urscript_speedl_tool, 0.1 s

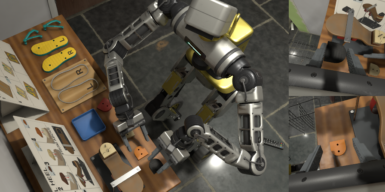R 36 1324 517, 37 73 -57, -83 -1 -56, 70. L 98 1224 401, -55 74 -37, -56 0 83, 47. Camera 1405, 4 88 48, 100 -5 0

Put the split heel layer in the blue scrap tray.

speedl(in_tool([0.067, 0.067, -0.172, 0.00, 0.00, 0.00]), a=5) # right
rq_move(92) # right
speedl(in_tool([0.000, 0.000, 0.000, 0.00, 0.00, 0.00]), a=5) # left
rq_move(170) # left
